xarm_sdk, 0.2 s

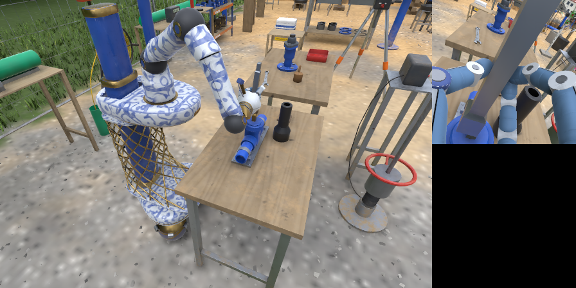R 496 63 986, -1 100 -3, 99 1 -13, 11, tips 0 -22 146, 8 8 141, -2 8 143. Base. Camera 711 -794 1433, -33 70 -64, 91 41 -2
arm.set_servo_cartesian([495.9, 62.7, 986.1, -104.3, -82.2, 14.8])
arm.set_gripper_position(69)
arm.move_thumb(0.0, -21.9, 146.3)
arm.move_index(8.2, 7.7, 141.5)
arm.move_middle(-2.1, 7.8, 143.2)
base.move(0.0, 0.0, 0.0)

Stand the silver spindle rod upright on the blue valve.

arm.set_servo_cartesian([498.4, 68.5, 988.0, -100.5, -85.7, 12.0])
arm.set_gripper_position(76)
arm.move_thumb(0.0, 6.3, 131.1)
arm.move_index(-11.7, -6.9, 125.4)
arm.move_middle(17.1, -17.0, 120.2)
base.move(-0.1, 0.0, 0.0)
